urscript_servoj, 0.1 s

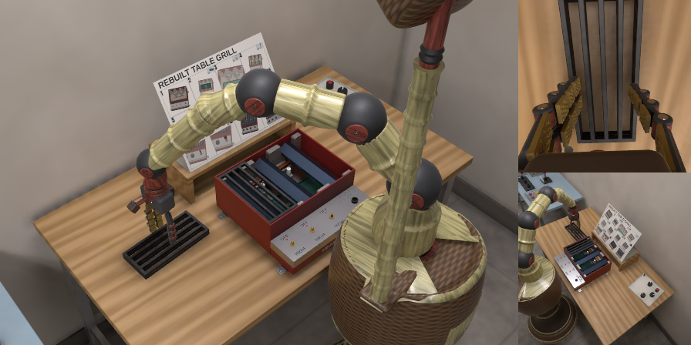R joints -27 40 32 67 0 40 121, 630 310 73, 0 -1 -100, -100 5 0, 64. Torso joints 293. Base. Camera -389 1013 1503, 48 -53 -70, -74 -67 0
servoj([-0.4777, 0.6985, 0.5667, 1.1698, -0.0042, 0.7049, 2.1067])
rq_move(131)
set_torso([0.293])
set_base([0.000, 0.000, 0.0000])

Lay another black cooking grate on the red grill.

servoj([-0.4775, 0.7199, 0.5714, 1.1600, -0.0041, 0.6886, 2.1059])
set_base([0.000, 0.000, -0.0002])
